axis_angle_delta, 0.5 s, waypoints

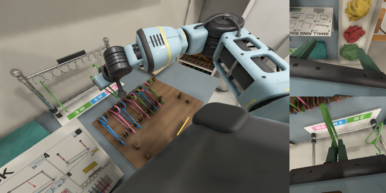R 603 -137 205, 62 14 -77, -23 97 0, 5. L 315 443 461, 0 0 -100, 0 100 0, 110. Base. Head -37 47. Camera 189 -49 538, 54 -41 -73, -61 -80 0

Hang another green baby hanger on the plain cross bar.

right position: 6.1 16.0 -4.5; rotation: 0.28 -0.96 -0.03 0.4; gripper: 0.0
left position: 0.0 0.0 0.0; rotation: -0.72 -0.69 -0.03 0.1
base: 0.0 0.0 0.0
